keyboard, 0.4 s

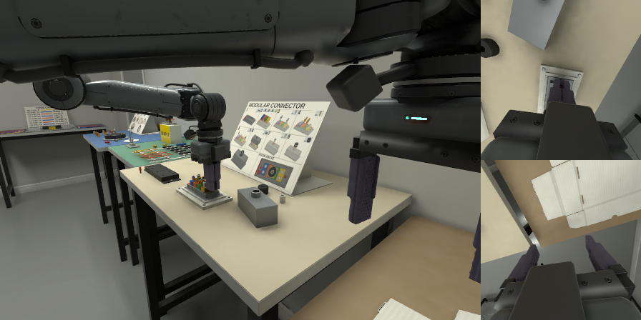R 160 126 204, 0 100 0, 50 0 -86, 94. L -80 228 619, 0 100 0, -79 0 -62, 6. Base. Camera 280, 0 25 97, 100 2 0

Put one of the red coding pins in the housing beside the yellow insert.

L> a1 f5 z15
